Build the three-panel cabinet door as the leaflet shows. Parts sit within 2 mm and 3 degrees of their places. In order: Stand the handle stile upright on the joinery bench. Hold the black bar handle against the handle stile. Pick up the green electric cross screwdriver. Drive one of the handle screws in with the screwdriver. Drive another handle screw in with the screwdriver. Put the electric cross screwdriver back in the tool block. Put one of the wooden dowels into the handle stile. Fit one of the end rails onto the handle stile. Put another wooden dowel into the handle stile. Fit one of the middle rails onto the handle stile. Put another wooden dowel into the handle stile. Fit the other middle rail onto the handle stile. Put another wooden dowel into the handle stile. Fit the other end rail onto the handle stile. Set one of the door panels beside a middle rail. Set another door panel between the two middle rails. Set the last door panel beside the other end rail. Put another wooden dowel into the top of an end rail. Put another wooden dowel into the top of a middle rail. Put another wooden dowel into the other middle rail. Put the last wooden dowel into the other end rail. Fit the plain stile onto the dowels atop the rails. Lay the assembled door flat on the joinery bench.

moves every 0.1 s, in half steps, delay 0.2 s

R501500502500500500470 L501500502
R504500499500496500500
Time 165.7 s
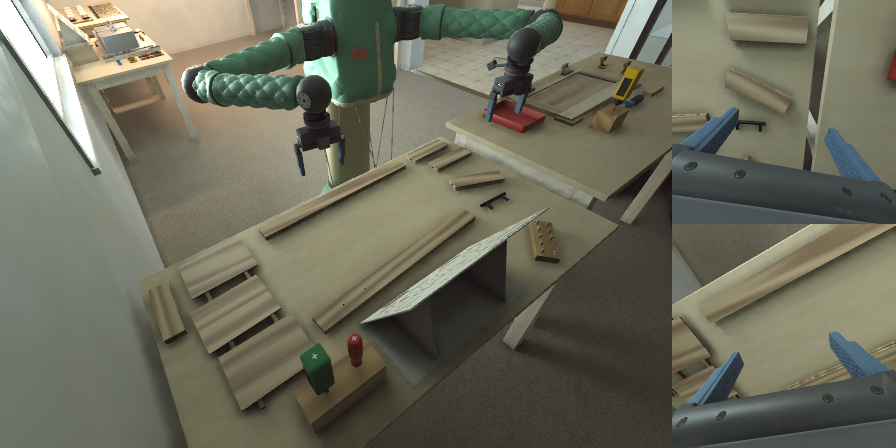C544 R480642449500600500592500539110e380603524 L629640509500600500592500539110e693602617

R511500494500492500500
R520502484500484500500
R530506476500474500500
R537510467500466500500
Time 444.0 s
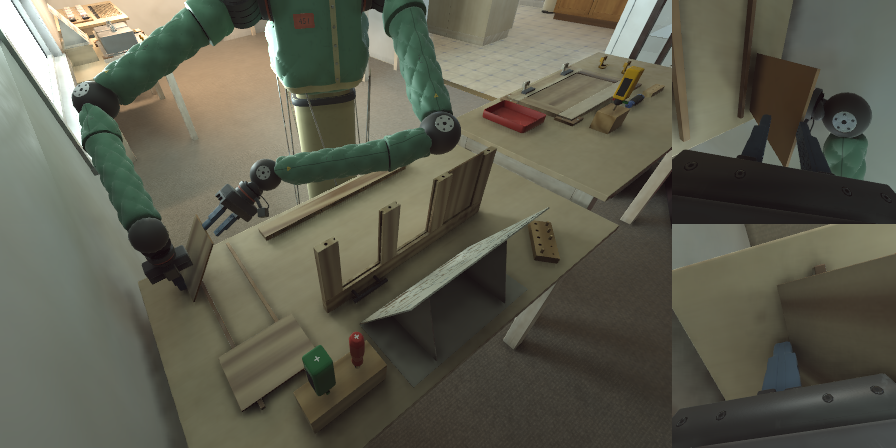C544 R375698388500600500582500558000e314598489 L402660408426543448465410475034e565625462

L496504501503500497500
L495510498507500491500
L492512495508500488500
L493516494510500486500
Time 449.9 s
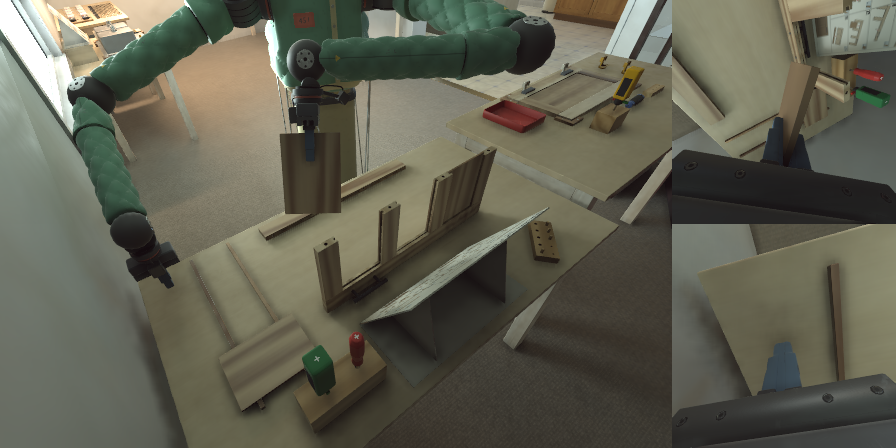C544 R370690385500600500582500558000e312594489 L480614420497591459508459409005e604569457

L613454512497462497500
L614454509495464498500
L614458509495464498500
L617462510494464496500
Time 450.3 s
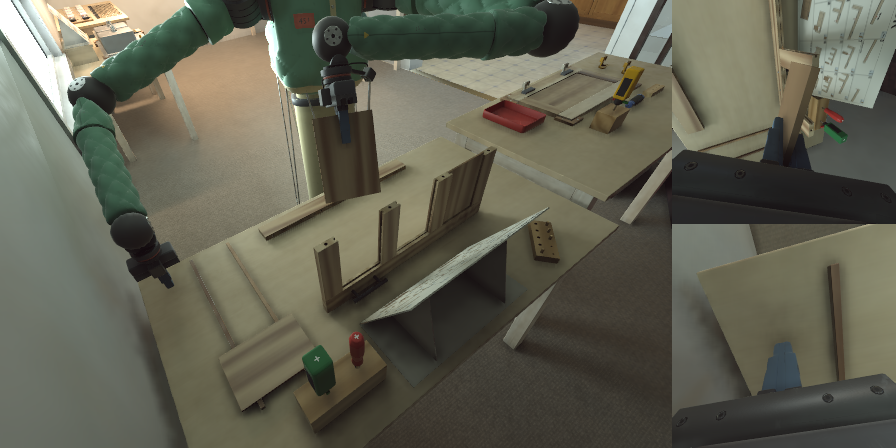C544 R370690385500600500582500558000e312595489 L502605422510590458530457415005e618563465

L611470512492464496500e561482554
L598484511492470496500e553490551
L580502509493476498500e542500544
L551526507495484498500e527512528
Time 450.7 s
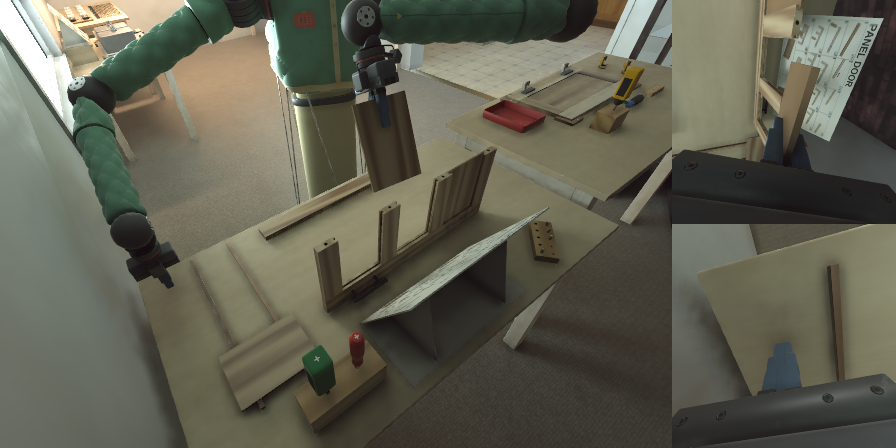C544 R370690385500600500582500558000e312594489 L524597423522588458549453427005e632559476

L525534504497492499500e511516513
L508532504e501518504
L503522503e501512502
R501500502 L501512504e500506500
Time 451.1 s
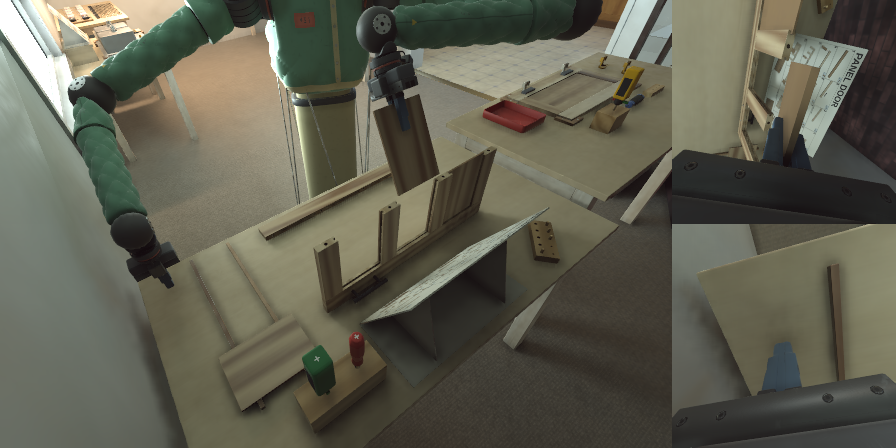C544 R370690385500600500582500558000e312594489 L533602424527587458555450433005e639560483

Le499500498
hold
hold
L503504501
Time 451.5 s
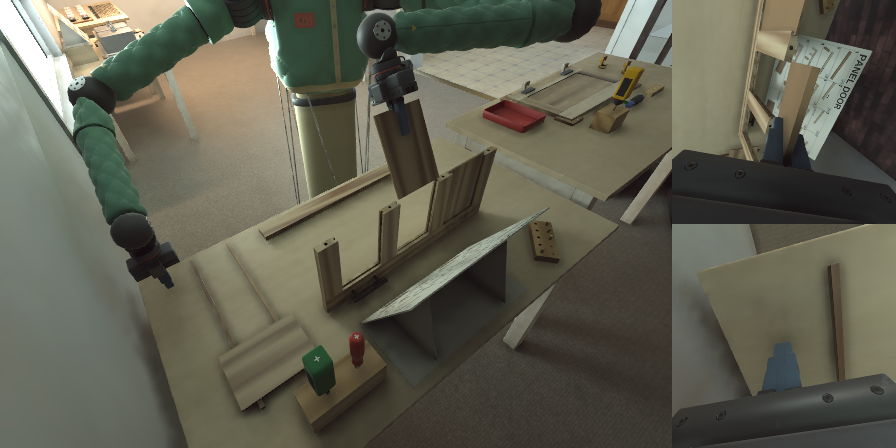C544 R370690385500600500582500558000e312594489 L534604424527587458555450433005e639562483

L504508499
L503510501498500501500
L501508502
L500508506
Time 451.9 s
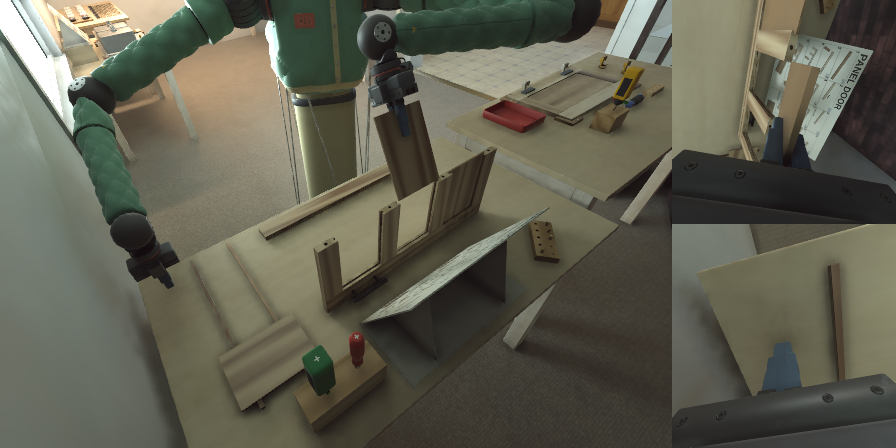C544 R370690385500600500582500558000e312595489 L534605424527587458555450433005e639562483

L499508509
L497506510
L499504509
L502502506503500501500
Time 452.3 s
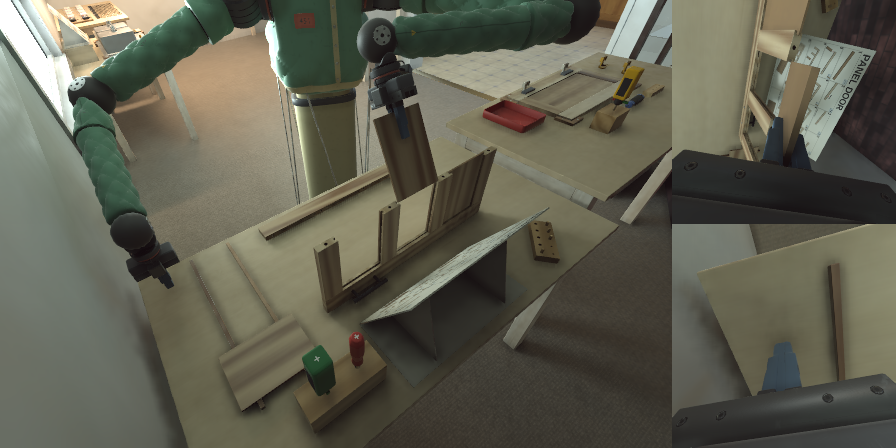C544 R370690385500600500582500558000e312595489 L533607425527586457555450433005e639563483

L508500504503500503500
L512496498507500506500
L512494493512500508500
L516492486517500511500
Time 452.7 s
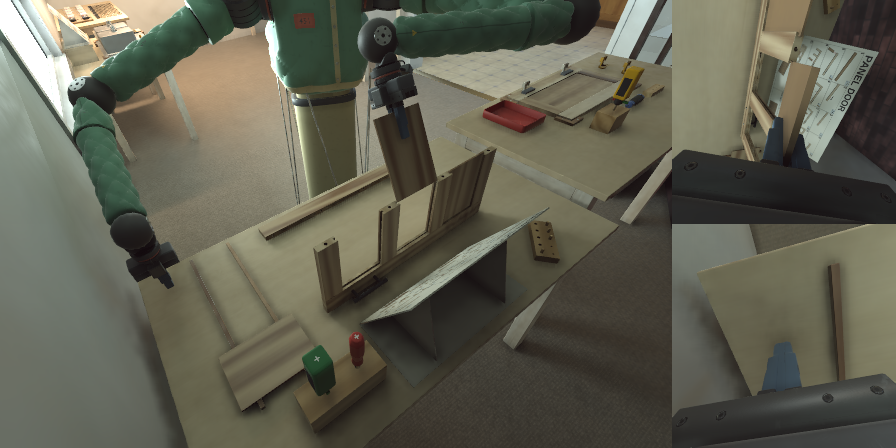C544 R370690385500600500582500558000e312595489 L534607425526587459556452433005e639563484

L516494479521500511500
L514496480521500509500
L507500485517500505500
L505500492511502502500
